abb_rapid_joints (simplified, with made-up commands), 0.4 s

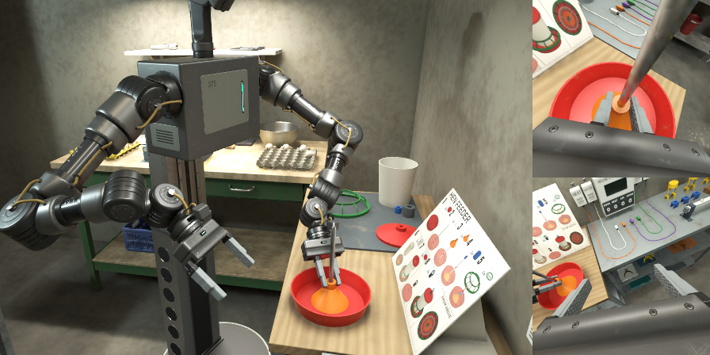R joints -11 55 11 134 -53 -41 -92, 460 -395 248, 78 12 -62, 16 -99 0, 110. L joints 62 10 -117 87 2 -40 -93, 534 -78 69, 56 -54 -63, -69 -72 0, 28. Torso joints 919. Base. Camera 882 -897 713, -52 77 -36, 83 56 -1
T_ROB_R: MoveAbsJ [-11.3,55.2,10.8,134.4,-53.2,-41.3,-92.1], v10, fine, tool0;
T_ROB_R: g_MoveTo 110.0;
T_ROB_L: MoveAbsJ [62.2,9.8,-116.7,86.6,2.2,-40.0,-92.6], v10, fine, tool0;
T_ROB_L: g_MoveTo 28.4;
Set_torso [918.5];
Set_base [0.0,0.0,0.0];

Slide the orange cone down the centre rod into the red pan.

T_ROB_R: MoveAbsJ [-11.3,55.2,10.8,134.5,-53.3,-41.3,-92.0], v10, fine, tool0;
T_ROB_L: MoveAbsJ [62.1,9.9,-116.8,86.7,2.4,-40.0,-92.7], v10, fine, tool0;
T_ROB_L: g_MoveTo 50.4;
